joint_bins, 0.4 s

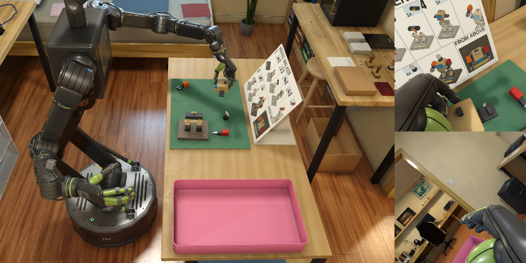R joints -31 11 81 114 115 -57 23, 219 -539 1097, 87 49 4, 49 -87 10, 96, tips 15 -12 123, 21 106 124, 4 106 125, -13 107 122, -28 104 102. L joints 65 29 -60 77 69 -67 36, 591 84 971, -24 -35 -90, -96 21 18, 33, tips 14 -14 124, 14 -78 125, 6 -45 63, -10 -43 56, -22 -42 51. Torso joints 466. Base. Camera 383 -1183 1963, 6 69 -72, 100 -4 4

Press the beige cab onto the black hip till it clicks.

128 128 128 128 128 128 128 255 128 128 128 128 128 128 128 128 128 128 128 128 128 128 128 131 117 131 117 157 116 68 48 128 128 128 128 128 128 128 128 128 128 128 128 128 128 128 128 128 128 128
